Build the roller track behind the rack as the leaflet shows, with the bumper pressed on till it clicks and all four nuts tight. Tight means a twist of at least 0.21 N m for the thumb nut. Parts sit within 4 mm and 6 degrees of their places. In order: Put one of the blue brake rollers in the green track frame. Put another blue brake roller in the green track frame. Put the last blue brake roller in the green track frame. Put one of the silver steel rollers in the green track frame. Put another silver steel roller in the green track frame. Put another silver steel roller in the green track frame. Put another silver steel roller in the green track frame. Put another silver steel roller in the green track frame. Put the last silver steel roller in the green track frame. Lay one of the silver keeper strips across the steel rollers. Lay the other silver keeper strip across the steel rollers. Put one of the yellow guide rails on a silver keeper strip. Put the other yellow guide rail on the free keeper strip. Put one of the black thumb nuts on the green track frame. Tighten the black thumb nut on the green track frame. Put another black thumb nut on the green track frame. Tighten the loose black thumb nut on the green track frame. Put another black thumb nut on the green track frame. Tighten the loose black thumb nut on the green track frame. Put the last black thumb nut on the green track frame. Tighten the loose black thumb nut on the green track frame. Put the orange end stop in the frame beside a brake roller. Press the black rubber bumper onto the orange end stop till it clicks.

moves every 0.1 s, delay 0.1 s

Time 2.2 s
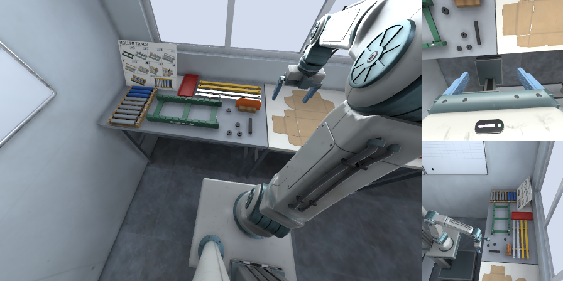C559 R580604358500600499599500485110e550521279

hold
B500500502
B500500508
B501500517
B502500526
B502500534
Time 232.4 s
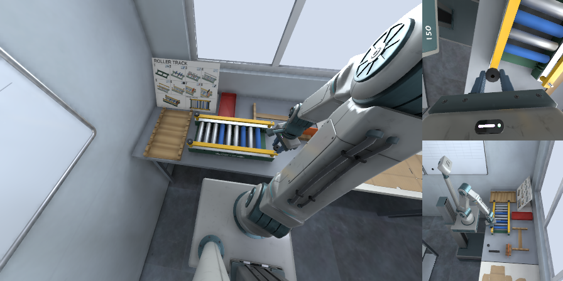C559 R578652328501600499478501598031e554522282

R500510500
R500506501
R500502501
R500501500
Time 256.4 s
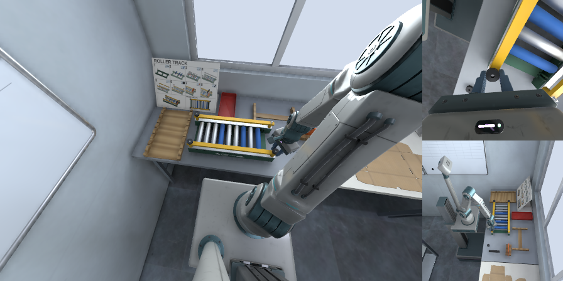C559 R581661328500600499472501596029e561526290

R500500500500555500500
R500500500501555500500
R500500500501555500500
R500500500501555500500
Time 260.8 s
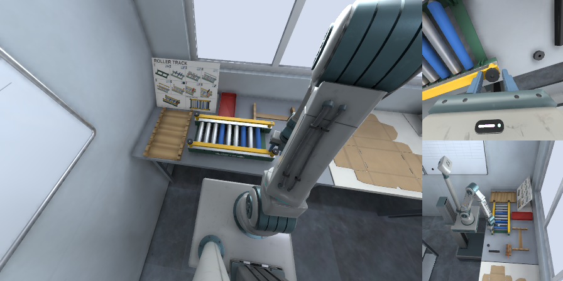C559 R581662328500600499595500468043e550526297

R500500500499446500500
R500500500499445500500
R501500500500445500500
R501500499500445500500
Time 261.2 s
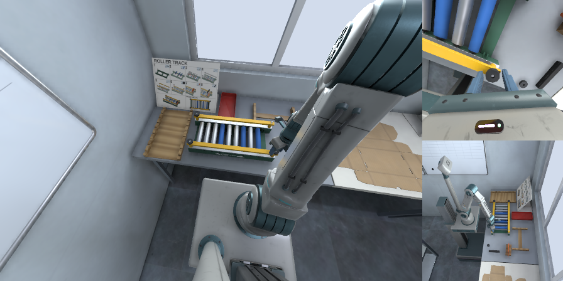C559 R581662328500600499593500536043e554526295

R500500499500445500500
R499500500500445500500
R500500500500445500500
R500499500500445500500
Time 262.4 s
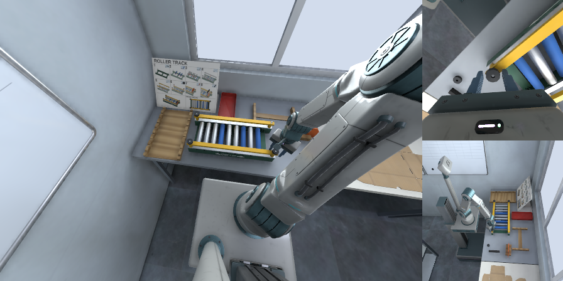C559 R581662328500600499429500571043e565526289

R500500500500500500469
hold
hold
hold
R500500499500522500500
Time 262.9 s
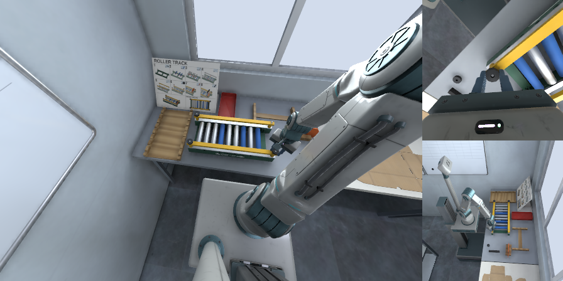C559 R581662328500600499429500570029e565526289

R500500499500544500500
R500500499500554500500
R500500499500555500500
R500500500500555500500e487500507
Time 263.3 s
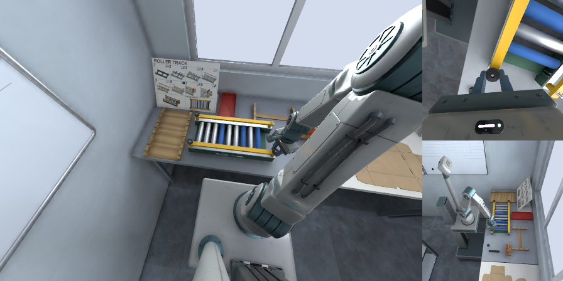C559 R581662328500600499471501596029e562526290

R500500500501554500500
R500500500501554500500
R500500500501554500500
R500500500501554500500
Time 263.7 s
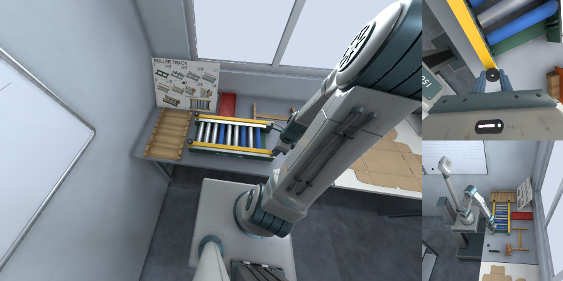C559 R581662328500600499548501588029e557526293

R500500500501554500500
R500500500501555500500
R500500500500555500500
R500500500500554500500
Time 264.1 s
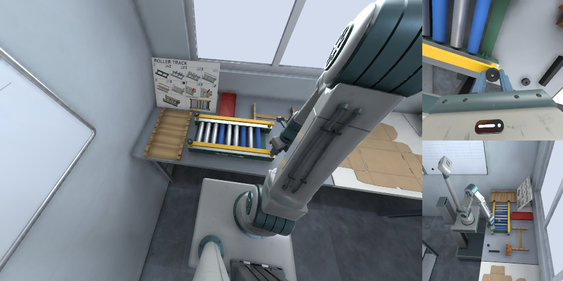C559 R581662328500600499596501528029e554526295

R501500500500554500500e487501509
R501500500500554500500
R501500500500551499500
R501500500500532499500
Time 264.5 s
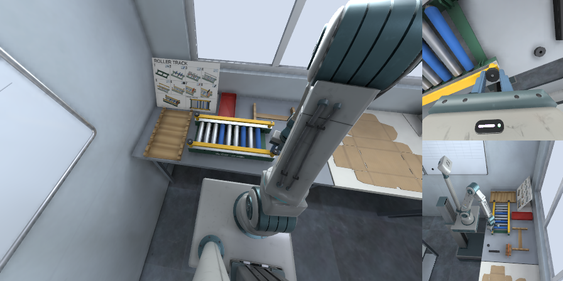C559 R581662328500600499583500444029e549527298

R501500500500512499500
R501500500500502499500
hold
R501500500500501499500
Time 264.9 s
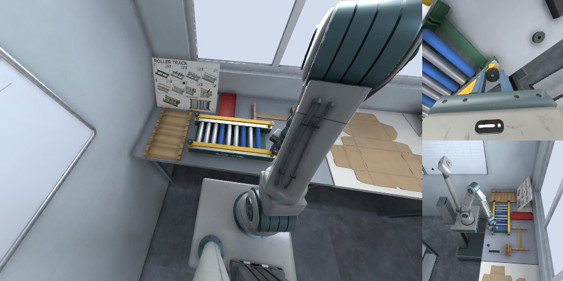C559 R581662328500600499570500429029e547527299

R501500500500507499500
R501500500500515499500
R501500500500519499500
R501500500500520499500
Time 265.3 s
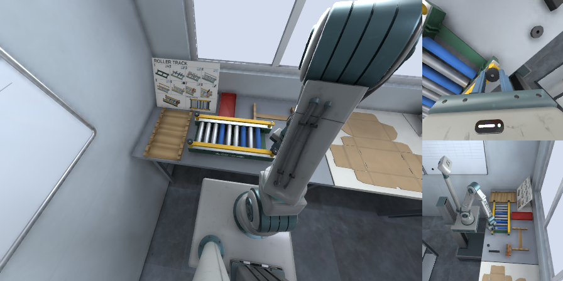C559 R581662328500600499559499420029e546527300

R501500500500519499500
R501500500500519499500
R501500500500519499500
R501500500500520499500
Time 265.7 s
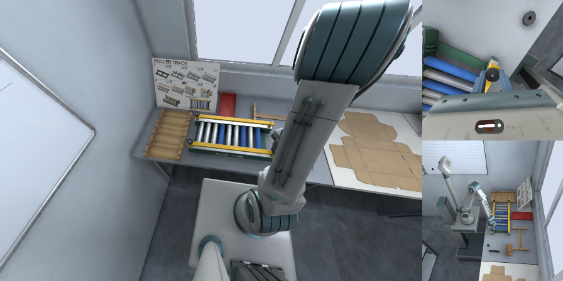C559 R580662328500600499535499406029e544528301

R501500500500520499500
R501500500500520499500
R501500500500519499500
R501500500500519499500
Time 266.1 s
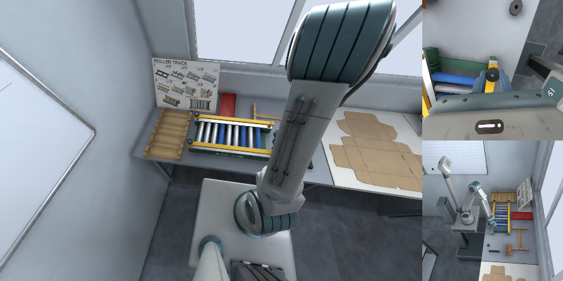C559 R581662328500600499510499401029e542528302

R501500500500519499500
R501500500500520499500
R501500499500520499500
R501500499500520499500
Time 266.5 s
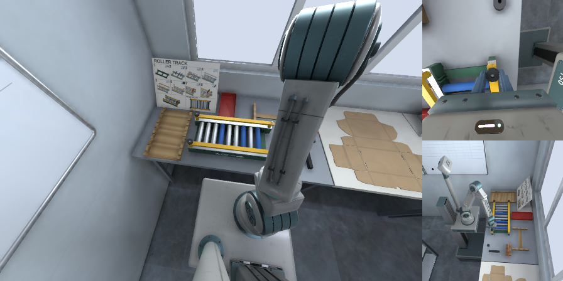C559 R580662328500600499483499402029e540529304

R501500499500520499500
R501500499500519499500
R501500499500514499500
R501500499500510499500
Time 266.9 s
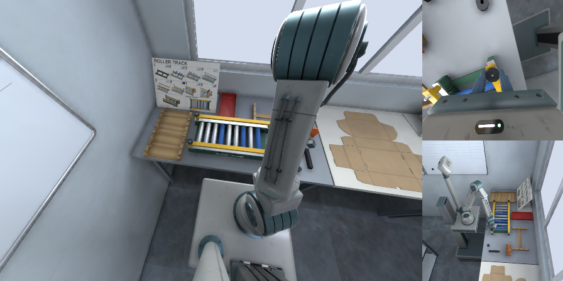C559 R581662328499600499454499411029e538530305

R500500500500498500500
hold
hold
hold
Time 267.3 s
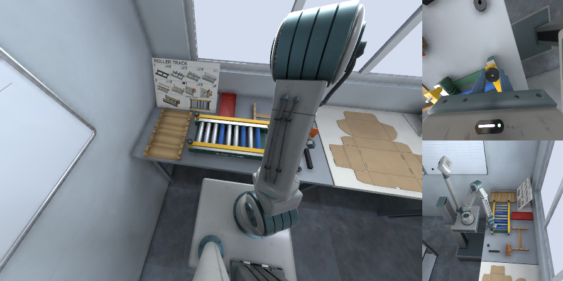C559 R580662328500600499453499412029e537530305

hold
R500500500500505500500
R500500500500510500500
R500500500500509500500
hold
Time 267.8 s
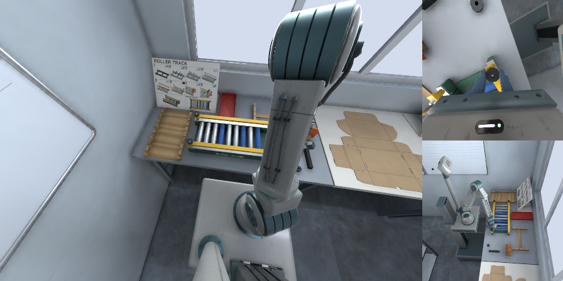C559 R580662328500600499447499415029e537530306

hold
R500500500500502500514
hold
hold
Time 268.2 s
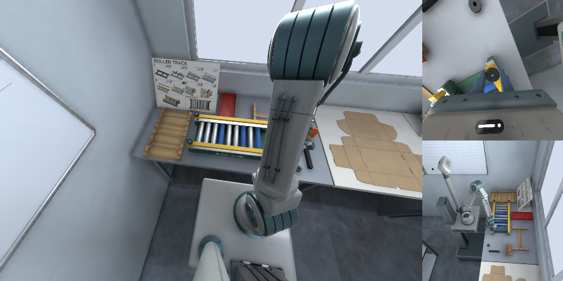C559 R580662328499600499446499416043e537530306

hold
hold
hold
R500490499
R502480499500497500500
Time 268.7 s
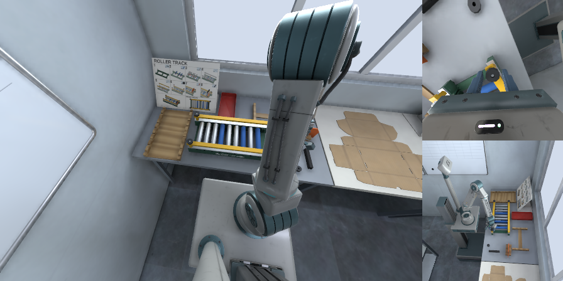C559 R580662328500600499445499417043e536530306

R506472497500489500500
R511472496500481500500
R515482495500474500500
R518493493500469500500
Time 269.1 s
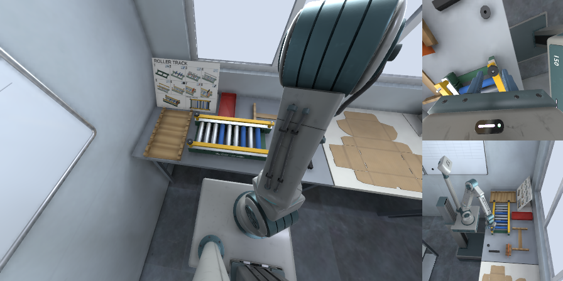C559 R583652327500600499458499409043e537526296

R519500493500467500500
R519500493500466500500
R519500493500466500500
R519500493500466500500
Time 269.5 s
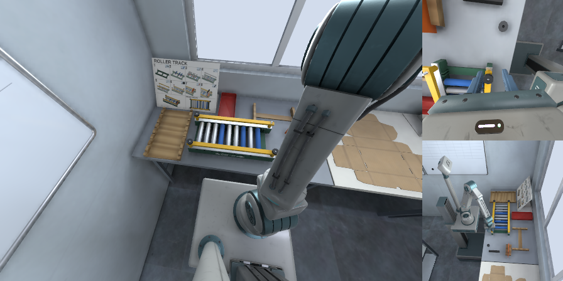C559 R591650324499600499509499400043e543524293

R519500493500467500500
R519500493500467499500
R519500493500467499500
R519500493500467500500
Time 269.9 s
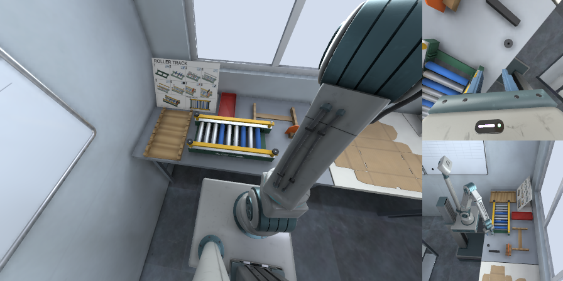C559 R599650321500600499554500416043e549524292

R519500492500466500500
R519500492500466500500
R519500493500467499500
R519500493500467499500
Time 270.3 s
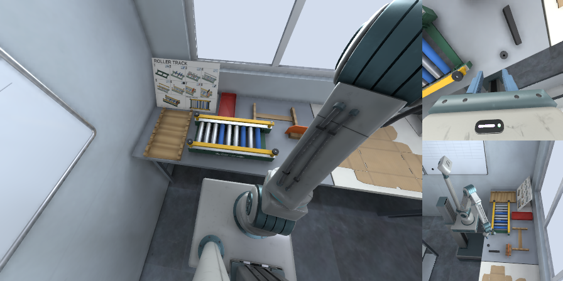C559 R606650318499600500584500446043e555525291

R518501493500469500500
R516503494499472500500
R512509495499477500500
R509514497500482500500
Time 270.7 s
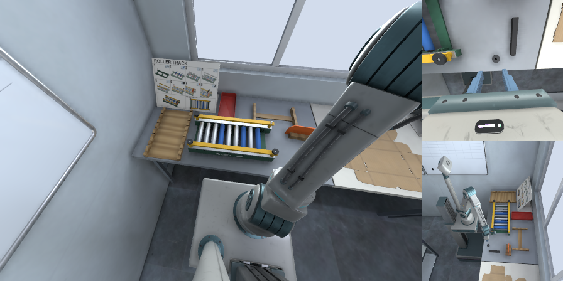C559 R614651315500600499600500493043e561526291

R507518497500488500500
R505520498500492499500
R502521499500496499500e512509514
R501521500500498500500e512510514
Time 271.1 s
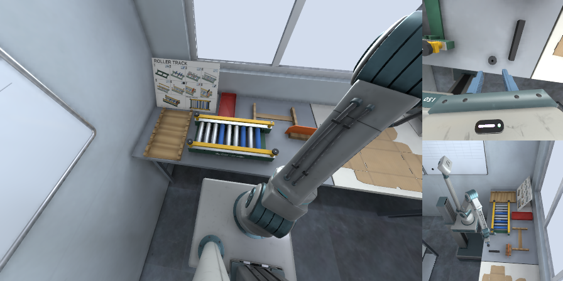C559 R616658314500600499600500508043e567529295

R501521500500499500500e514510512
R501521500e514510510
R500521500e514510510
R499521499e515511509
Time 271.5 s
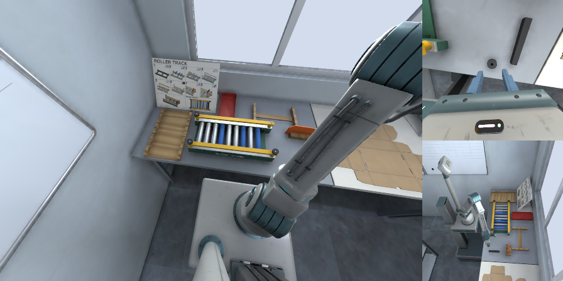C559 R617668314500600499599500510043e573533300

R499518500e514510507
R500514500e511508505
R500508500e506505503
Re502502501
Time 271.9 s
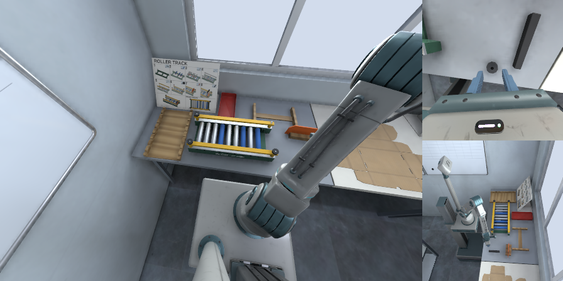C559 R617675314500600499599500510043e578537304

hold
hold
R500508500
R500515500
R500518500
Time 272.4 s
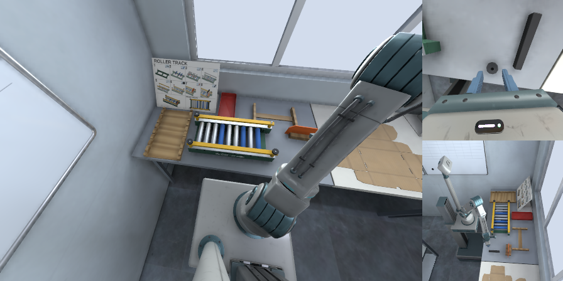C559 R617676314500600499599500510043e580538304

R499517500501499500500
R499514500
R500511499
R500506500
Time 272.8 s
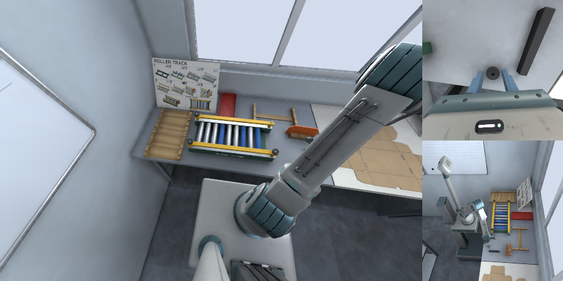C559 R616684314500600500599500511043e586542305

R500502500500500500460
R500500500500500500460
R500500500500500500466
hold
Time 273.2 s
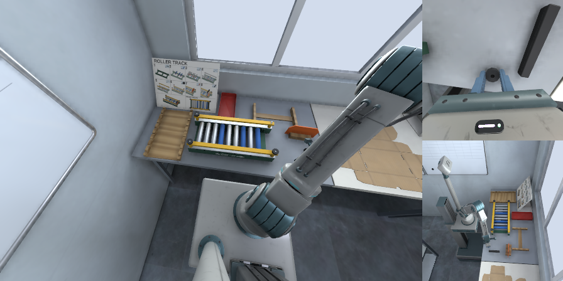C559 R616685314500600500599500511031e587544306

R500498500
R500491500
R500481500
R500466500
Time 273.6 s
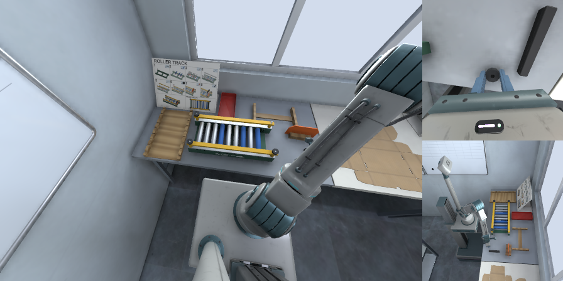C559 R616684314500600500599500511031e586543305

R499453500
R498444502500499500500
R496442505500495501500
R491452516499486501500
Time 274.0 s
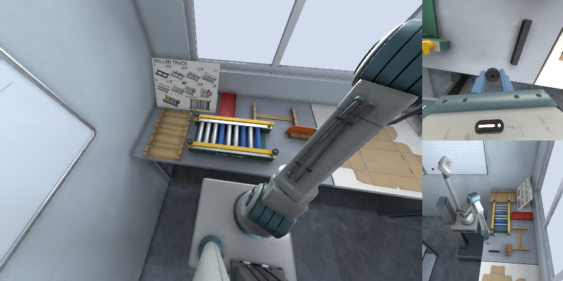C559 R616663315500600500599500512031e572532299

R486466526499476500500
R482483534499470500500e484496500
R480495536500468500500
R480500537500468500500
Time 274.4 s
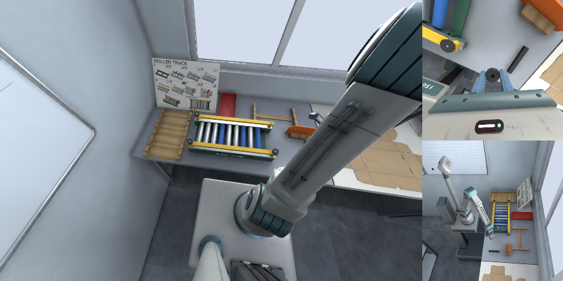C559 R611651324500600499592500540031e561526292

R481500537500468500500
R480500536500468500500
R480501536501468500500
R480500536501469500500
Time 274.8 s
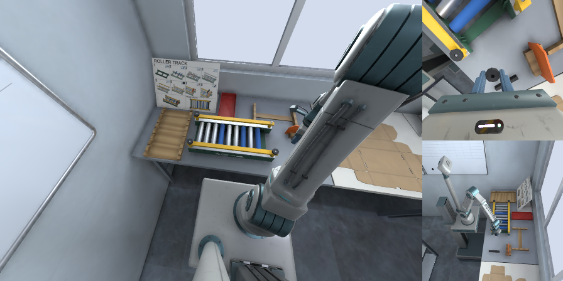C559 R602651341500600499559501581031e560528297

R480500535500469500500
R480500536500468500500
R480500536500468500500
R481500535500469500500
